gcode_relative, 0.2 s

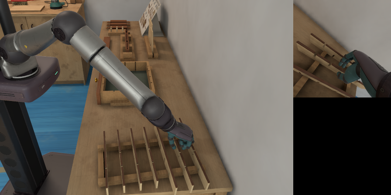R 726 -148 64, 0 0 -100, 95 31 0, 20, tips 15 29 124, 23 64 125, 6 64 125, -10 40 66, -21 39 60. Base. Camera 669 -797 724, -9 82 -57, 99 13 2

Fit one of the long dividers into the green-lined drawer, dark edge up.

G91 G1 X-0.4 Y-0.2 Z-5.1 A0.0 B0.0 C0.0 S13.5
M100 (thumb) 0.0 1.0 0.0
M100 (index) 0.0 -3.0 0.0
M100 (middle) 0.0 -2.0 0.0
